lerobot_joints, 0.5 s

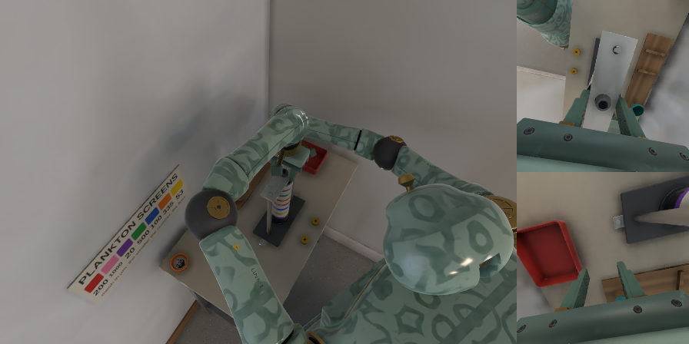R joints 75 17 -66 57 97 -109 46, 614 -165 98, 1 1 -100, -41 91 0, 46. L joints 118 1 -105 77 141 -96 34, 493 -43 287, 1 -1 -100, 91 40 0, 43. Torso joints 295. Base. Camera 116 291 1051, 46 -30 -83, -57 -82 -1
{"right_j1.pos": 74.8, "right_j2.pos": 17.2, "right_j3.pos": -65.8, "right_j4.pos": 56.9, "right_j5.pos": 97.1, "right_j6.pos": -109.3, "right_j7.pos": 45.6, "right_grip.pos": 42, "left_j1.pos": 118.4, "left_j2.pos": 1.3, "left_j3.pos": -105.2, "left_j4.pos": 77.0, "left_j5.pos": 141.4, "left_j6.pos": -96.2, "left_j7.pos": 34.3, "left_grip.pos": 39, "t1.pos": 294.8, "forward.pos": 0.0, "left.pos": 0.0, "turn_left.pos": 0.0}

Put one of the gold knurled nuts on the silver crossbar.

{"right_j1.pos": 74.8, "right_j2.pos": 17.4, "right_j3.pos": -65.8, "right_j4.pos": 57.2, "right_j5.pos": 97.2, "right_j6.pos": -109.4, "right_j7.pos": 45.8, "right_grip.pos": 42, "left_j1.pos": 118.0, "left_j2.pos": 1.4, "left_j3.pos": -105.2, "left_j4.pos": 77.2, "left_j5.pos": 140.8, "left_j6.pos": -95.8, "left_j7.pos": 34.3, "left_grip.pos": 55, "t1.pos": 294.8, "forward.pos": 0.0, "left.pos": 0.1, "turn_left.pos": 0.0}
